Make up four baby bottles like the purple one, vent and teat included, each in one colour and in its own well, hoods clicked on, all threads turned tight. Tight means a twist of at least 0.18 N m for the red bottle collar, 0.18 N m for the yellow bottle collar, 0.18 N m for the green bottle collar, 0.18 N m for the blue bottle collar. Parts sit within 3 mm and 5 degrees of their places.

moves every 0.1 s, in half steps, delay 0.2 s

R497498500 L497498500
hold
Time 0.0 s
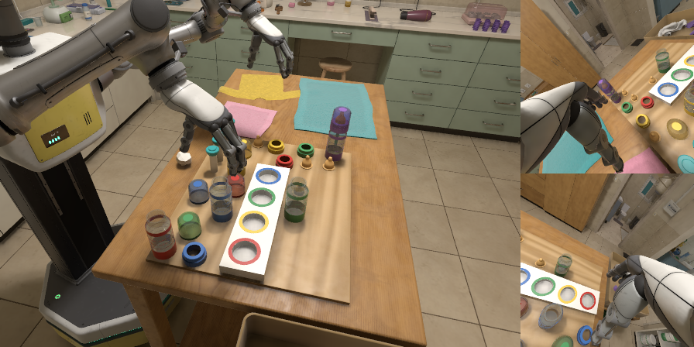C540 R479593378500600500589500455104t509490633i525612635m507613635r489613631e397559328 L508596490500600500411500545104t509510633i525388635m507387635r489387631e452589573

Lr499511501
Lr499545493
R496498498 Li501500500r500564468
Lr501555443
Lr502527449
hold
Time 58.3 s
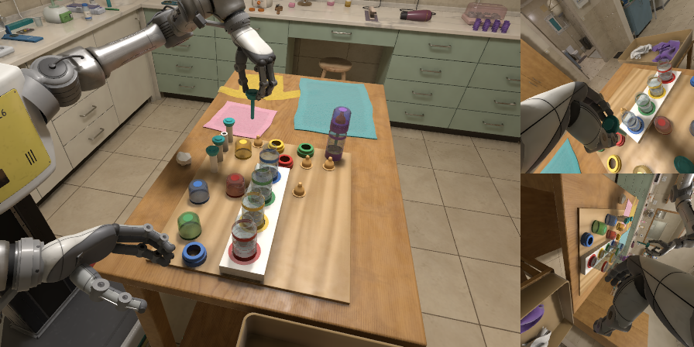C540 R461611321588542479515516598078t511504634i525598636m506598635r489599631e346580251 L503589438499600500420499560032t514475634i525427635m507427635r489454560e437578520

L534548457t500484496
L511586485t500484496
L500604503t500484496
L498602504t500484496
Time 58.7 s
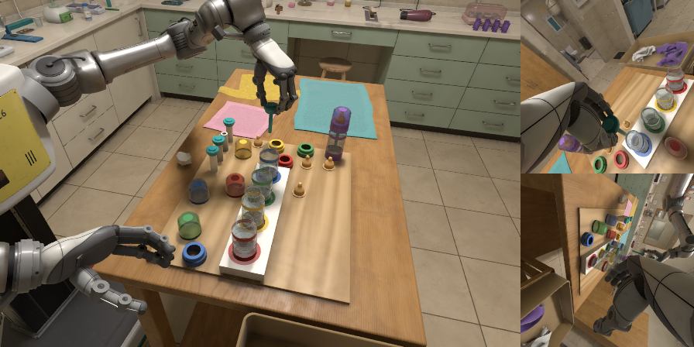C540 R461612321588542479515516598078t511504634i525598636m506598635r489599631e346580251 L510599429499600500420499560032t514475634i525427635m507427635r489454560e445585512

L498584501t500484496
L497560500t500484496
L497530500t500484496
Lt500484496
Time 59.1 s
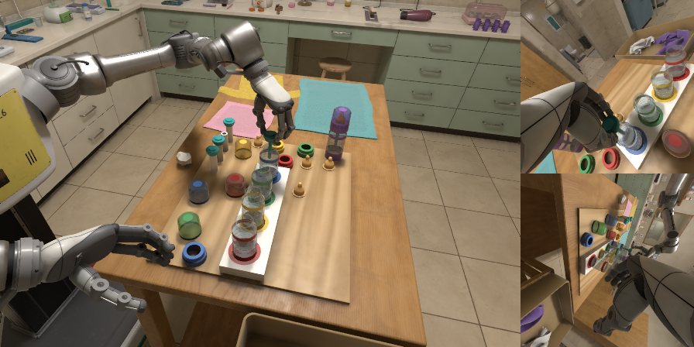C540 R461611321588542479515516598078t511504634i525598636m506598635r489599631e346580251 L510617430500600500420500560032t514475634i525427635m507427635r489454560e442593516

Lt500484496
Lt500484496
Lt499484496
L497500503t499484496
L496502501t499484496
L496506501t499484496
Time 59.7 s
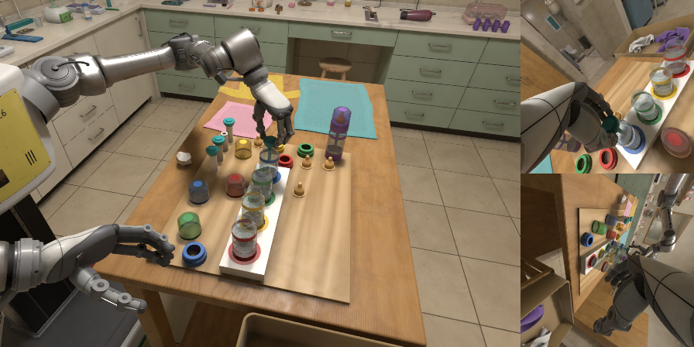C540 R461611321588542479515516598078t511504634i525598636m506598635r489599631e346580251 L510618430500600500420500560032t514475634i525427635m507427635r489454560e442594516

L496512501t499484496
L498516501t499484496e500504500
L498516501t499484496
L497508500t499484496
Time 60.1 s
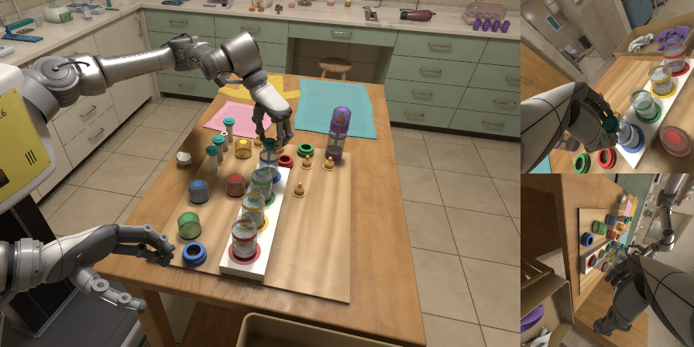C540 R460611321588542479515516598078t511504634i525598636m506598635r489599631e346580251 L510621430500600500420500560032t514475634i525427635m507427635r489454560e441594517

Lt499484496
Lt499484496
Lt499484496
Lt499488497i499506498m500506498
Lt500496499i500502499m500502499
L498498501500502500500t500501500i500499500m500499500
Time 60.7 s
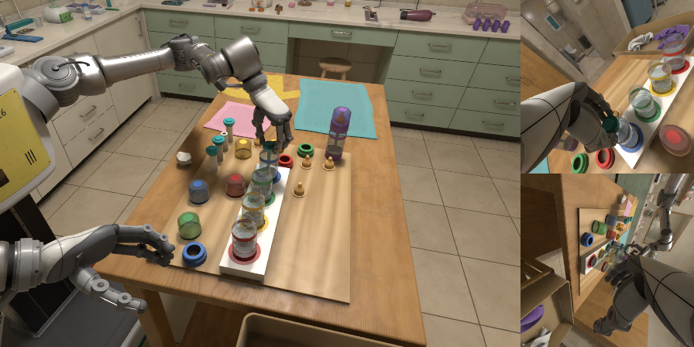C540 R460611321588542479515516598078t511504634i525598636m506598635r489599631e346580251 L510622430500600500420500560032t514475634i525427635m507427635r489454560e441595517

L498498501500500500500
Li500499500m500499500
L497498500t500501500i500499500m500499500
L497496500t500503500i500497500m500497500
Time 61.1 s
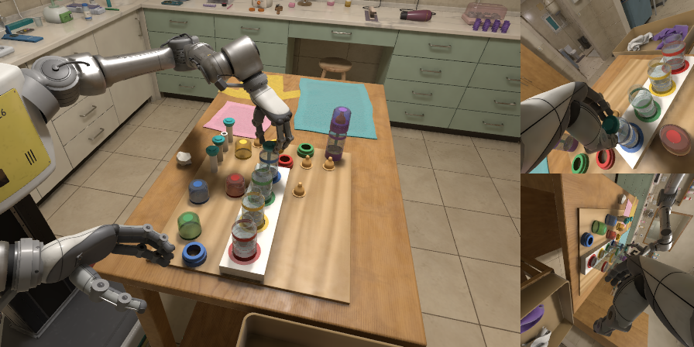C540 R461611321588542479515516598078t511504634i525598636m506598635r489599631e346580251 L510622430500600500420500560036t514477634i526425635m507425635r489454560e441595517

L497480500t499507500i500493500m500492500r500501503
L497462503t499509500i500490500m500489500r500502506
L489448515t499509500i500489500m500489500r500503507
L478446532500502500500t499505500r500502507
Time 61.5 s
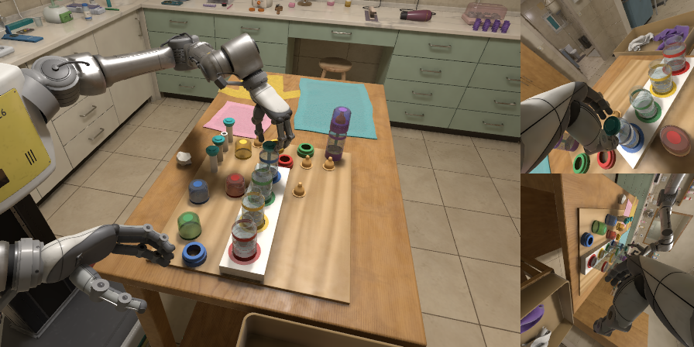C540 R461611321588542479515516598078t511504634i525598636m506598635r489599631e346580251 L510617431500600500420500560052t513484634i526417635m507416635r489455564e442593517

L462462557500506500500r500501505
L452488579500508500500
L447508588500508500500r500500502
L448520587501508502500
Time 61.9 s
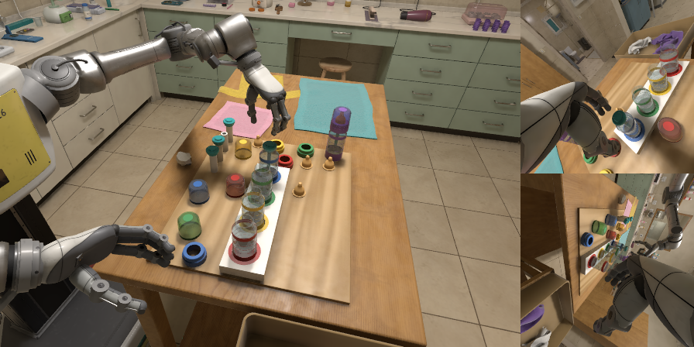C540 R460611321588542480515516598078t511504634i525598636m506598635r489599631e346580251 L502612444501600500422501563060t512488634i526411635m507412635r489457570e432586526

L448528584501508502500
L448530584498508501500
L447528585498508501500
L445528584501508502500
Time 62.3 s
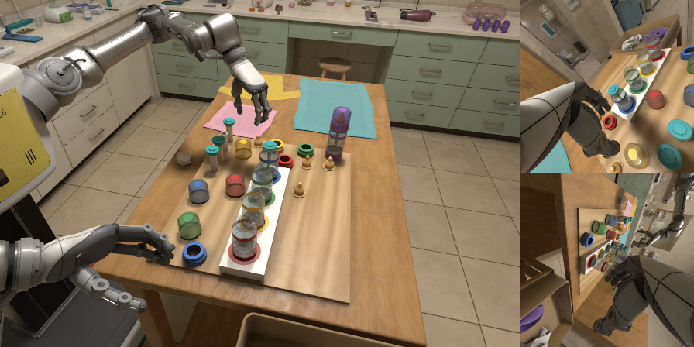C540 R461611321588542480515516598078t511504634i525598636m506598635r489599631e346580251 L492617460501600500426500567060t512488634i526411635m507412635r489457571e411573539

L447528583501508502500
L452528579501508502500e430424489
L463526561
L476524539500504500500
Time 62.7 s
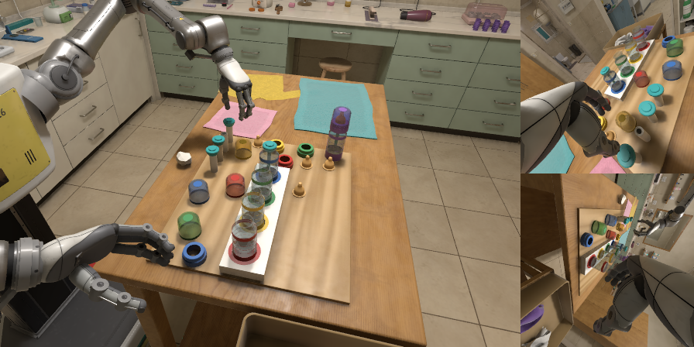C540 R460611321588542479515516598078t511504634i525598636m506598635r489599631e346580251 L482623477500600500430500571060t512488634i526411635m507411635r489457571e391551539

L487516519
hold
hold
hold
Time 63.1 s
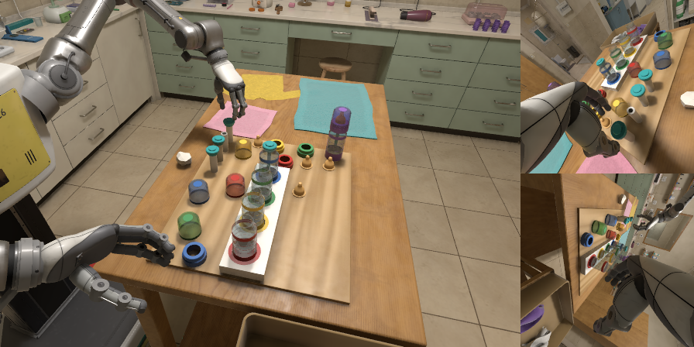C540 R461611321588542479515516598078t511504634i525598636m506598635r489599631e346580251 L479627483501600500431500572060t512488634i526411635m507411635r489457571e387548538

hold
hold
L496498498
hold
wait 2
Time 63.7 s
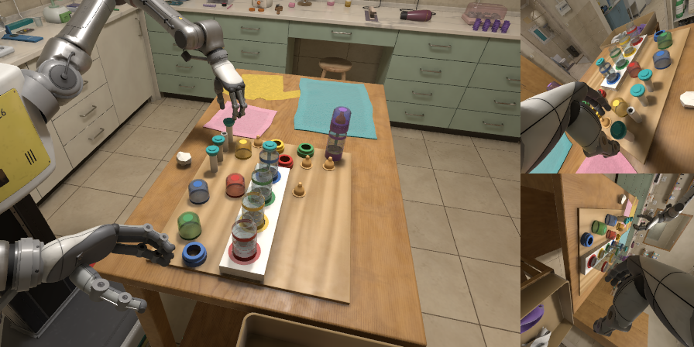C540 R461611321588542479515516598078t511504634i525598636m506598635r489599631e347580251 L478627483500600500431500573060t512488634i526411635m507411635r489457571e387548538

L499512498t501496500i500504500m500503500
L499526498t501495500i500505500m500505500
L498532501t501495500i500505500
L498530501t501496500i500505500m500505500
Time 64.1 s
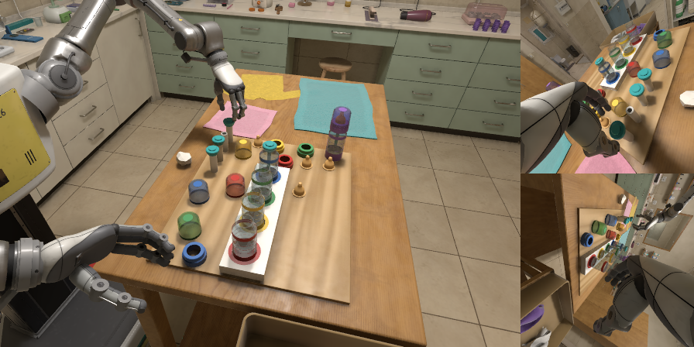C540 R460611321588542479515516598078t511504634i525598636m506598635r489599631e346580251 L479631482500600500431500573053t513484634i526415635m507415635r489457571e389549538

L497522500500500500500t501496500i500505500m500505500
L497514500t501496500m500505500
L497506500t501496500i500504500m500505500
Lt501496500i500504500m500505500
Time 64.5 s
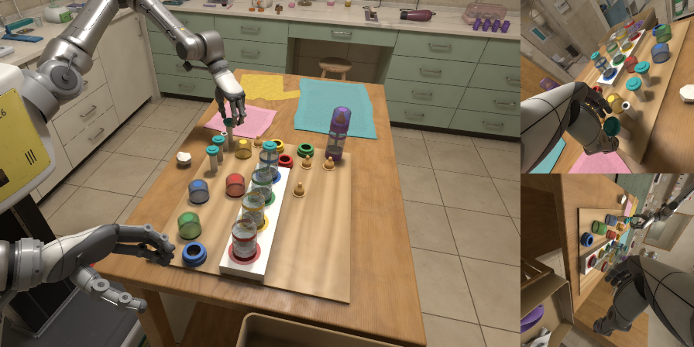C540 R461611321588542479515516598078t511504634i525598636m506598635r489599631e346580251 L479635482500600500431500573044t514480634i526420635m507420635r489457571e390551539

Lt501496500i500504500m500505500
Lt501496500i500504500m500505500
Lt501496500i500504500m500505500
Lt500501500i500504500m501500500
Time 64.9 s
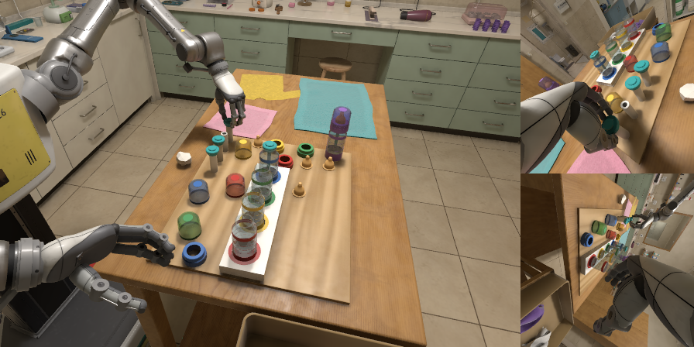C540 R461611321588542479515516598078t511504634i525598636m506598635r489599631e346580251 L479636482500600500431500573035t514476634i526425635m507426635r489457571e390551539

Li500504500m500499500
L497494500t501493499i500501500m500503499
L497472500t501485497i499503499m499507498r500500497
L497444500t501488498i499502499m500506498
L497416500t501489498i499505499m500506498r500500497
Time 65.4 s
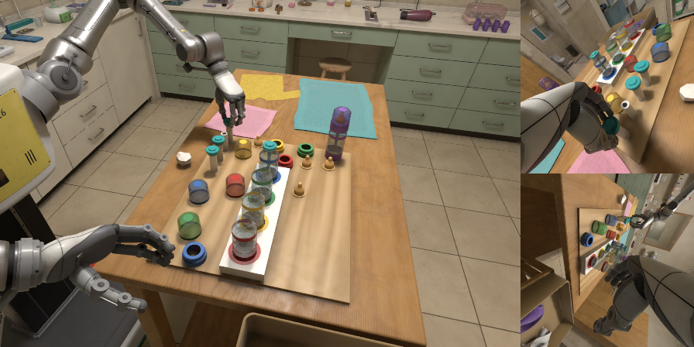C540 R461611321588542479515516598078t511504634i525598636m506598635r489599631e346580251 L479635482500600500431500573034t514476634i526427636m507427635r489457571e390550538

L499398498t501489498r500500497
L499392496t501488498i499506499m500507498r500500497
L502396487t501486497i499506498m500508497r500500497
L512416458t501484496i499507498r500499497
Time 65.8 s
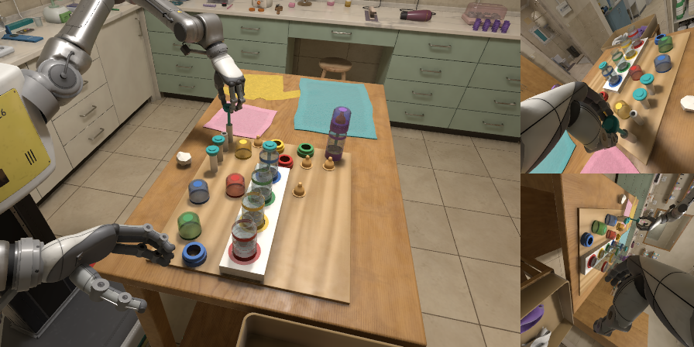C540 R460611321588542479515516598078t511504634i525598636m506598635r489599631e346580251 L479617482501600500431500573032t514475634i525426635m507427635r489457567e385547538

L524442427t501483496m500509497r500499497
L531464407t501483496r500499497
L533474403t501484496i499507498
L534476402t501484496r500499498e642628478
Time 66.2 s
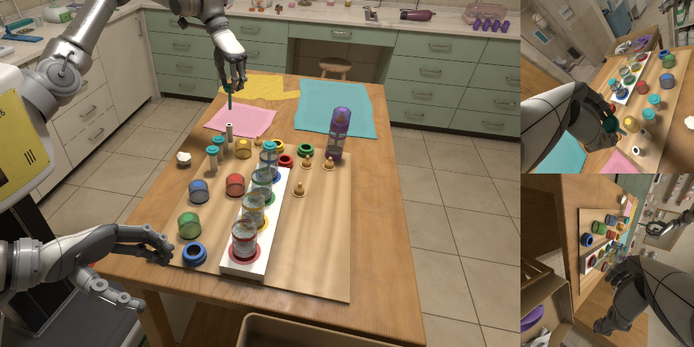C540 R460611321588542479515516598078t511504634i525598636m506598635r489599631e347580251 L483600469500600501431499573032t514474634i525427635m507427635r489456563e397558540

L533476400t501484496
L532474396t501484496r500498499
L529474396t501484496
L529476396t501484496
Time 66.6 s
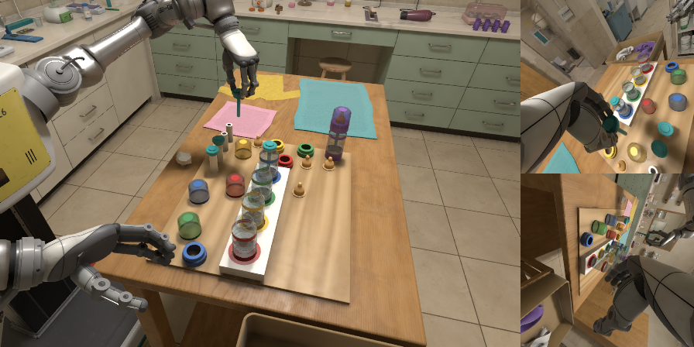C540 R461611321588542479515516598078t511504634i525598636m506598635r489599631e347580251 L490596451500600500431500572032t514474634i525427635m507427635r489455561e425579531

L530476400t501484496
L532476402t501484496
L532478402t501484496
L532488402t501484496
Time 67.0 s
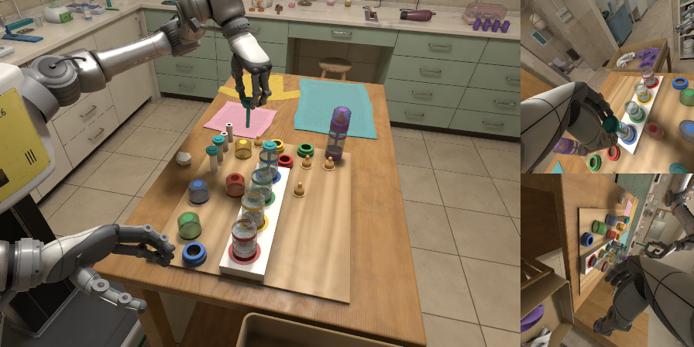C540 R461611321588542479515516598078t511504634i525598636m506598635r489599631e346580251 L499590426499600501431499572032t514474634i525427635m507427635r489454561e445583512

L530506409t501484496
L517548443t501484496
L506588479t501484496
L500606503t501484496
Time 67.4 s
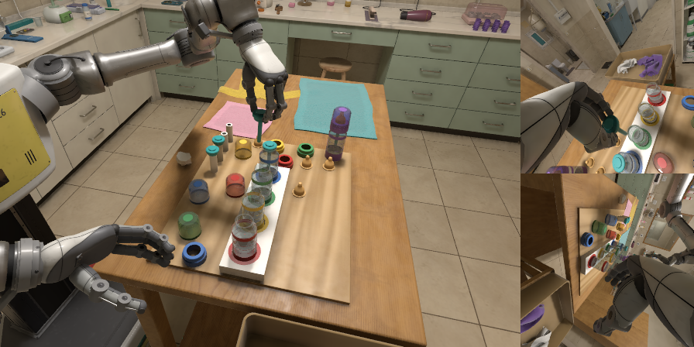C540 R461612320588542479515516598078t511504634i525598636m506598635r489599631e346580251 L505593407499600501431499572032t514474634i525427635m507427635r489454561e454585496

L498604507t501484496
L498584504t500484496
L497560500t500484496e492532512
L497532500t500484496e495516507
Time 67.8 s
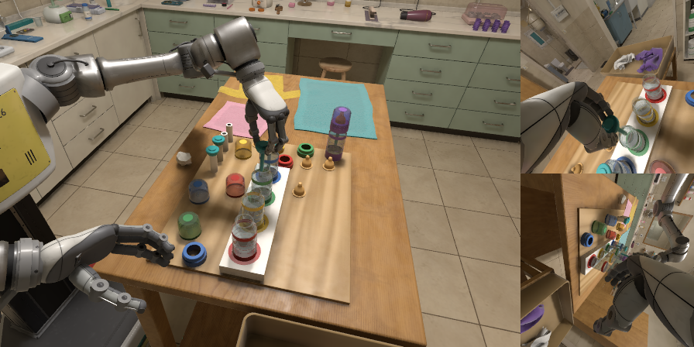C540 R460611321588542479515516598078t511504634i525598636m506598635r489599631e346580251 L505612408500600501431500573032t514474634i525427635m507427635r489454561e452597500

Lt500484496e500502500
Lt500484496
Lt500484496
Lt500484496m499509497
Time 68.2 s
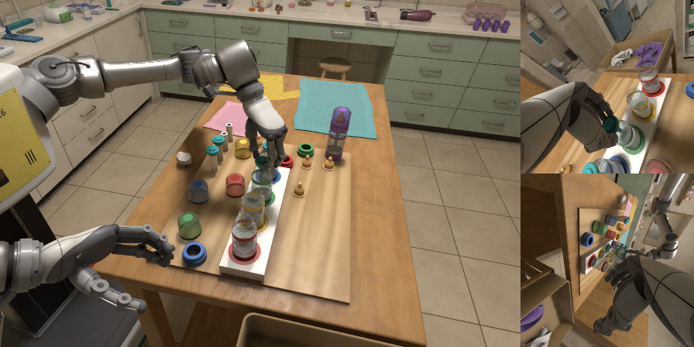C540 R460611321588542479515516598078t511504634i525598636m506598635r489599631e346580251 L505618408500600500431500573032t514474634i525427635m507427635r489454561e452598501

Lt500484496
Lt500484496
L500498503t500484496
Lt500484496
